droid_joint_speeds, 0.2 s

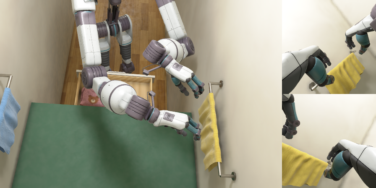R joints 64 13 -13 77 59 -56 -26, 930 -75 1351, 54 47 -70, 53 47 71, 40, tips 21 28 153, 30 88 155, 6 88 155. L joints 63 8 -44 106 -31 -103 48, 767 31 1351, 63 33 -71, -62 -33 -71, 40, tips 21 -28 153, 30 -88 155, 6 -88 154. Torso joints 569. Base. Camera 1113 -520 2385, -37 29 -88, 43 90 11

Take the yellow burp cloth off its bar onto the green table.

[0.00, 0.00, 0.00, -0.01, 0.00, 0.00, 0.00, 0.66, 0.000, 0.000, 0.000, 0.000, 0.000, 0.000, 0.000, 0.000, 0.000, 0.00, 0.00, 0.00, 0.00, 0.00, 0.00, 0.00, 0.66, 0.000, 0.000, 0.000, 0.000, 0.000, 0.000, 0.000, 0.000, 0.000, 0.000, 0.000, 0.000, 0.00]
